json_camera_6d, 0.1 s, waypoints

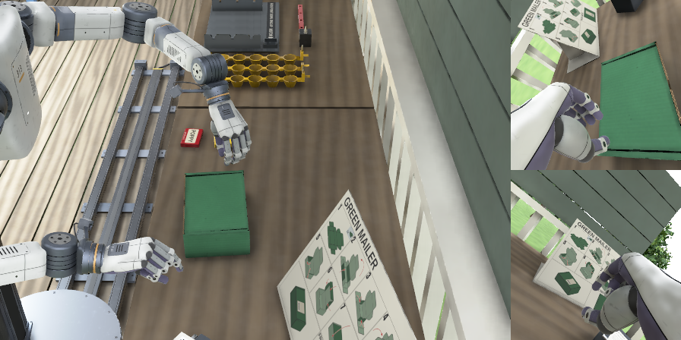R -174 209 1380, 70 58 42, 71 -58 -39, 16, tips 15 25 124, 15 69 125, 6 43 74, -10 40 66, -22 39 60. L -76 -35 1711, 1 81 59, -48 -52 71, 25, tips 15 -27 125, 21 -67 126, 4 -67 125, -13 -68 121, -28 -70 109. Base. Camera 1135, -1 -81 -59
{"right": {"position": [-0.174, 0.209, 1.380], "rotation": [-0.021, -0.570, 0.821, 0.713, -0.584, -0.387], "gripper": 0.016, "thumb": [0.015, 0.025, 0.124], "index": [0.015, 0.069, 0.125], "middle": [0.006, 0.043, 0.074], "ring": [-0.010, 0.040, 0.066], "little": [-0.022, 0.039, 0.060]}, "left": {"position": [-0.076, -0.035, 1.711], "rotation": [-0.879, 0.289, -0.379, -0.476, -0.517, 0.711], "gripper": 0.025, "thumb": [0.015, -0.027, 0.125], "index": [0.021, -0.067, 0.126], "middle": [0.004, -0.067, 0.125], "ring": [-0.013, -0.068, 0.121], "little": [-0.028, -0.070, 0.109]}, "base": [0.000, 0.000, 0.000]}

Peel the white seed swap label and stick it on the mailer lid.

{"right": {"position": [-0.198, 0.240, 1.352], "rotation": [0.321, -0.532, 0.783, 0.582, -0.542, -0.607], "gripper": 0.017, "thumb": [0.015, 0.024, 0.124], "index": [0.015, 0.069, 0.125], "middle": [0.006, 0.044, 0.073], "ring": [-0.010, 0.040, 0.066], "little": [-0.021, 0.039, 0.059]}, "left": {"position": [-0.075, -0.036, 1.712], "rotation": [-0.878, 0.291, -0.381, -0.479, -0.516, 0.710], "gripper": 0.025, "thumb": [0.015, -0.026, 0.124], "index": [0.021, -0.067, 0.126], "middle": [0.004, -0.067, 0.125], "ring": [-0.013, -0.067, 0.121], "little": [-0.028, -0.069, 0.109]}, "base": [0.000, 0.000, 0.000]}
